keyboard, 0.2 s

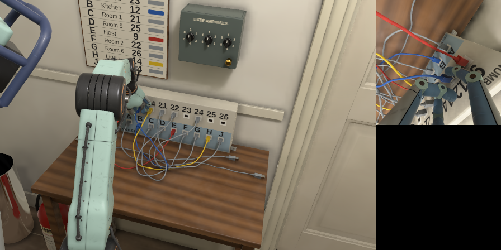R -159 702 1081, 9 90 42, 22 -43 88, 33, tips 0 25 111, 20 11 146, -22 12 147. Base. Camera 843, 3 57 82, 100 -6 0

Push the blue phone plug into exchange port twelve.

> a1 s3 x2 middle 3 -1 -1
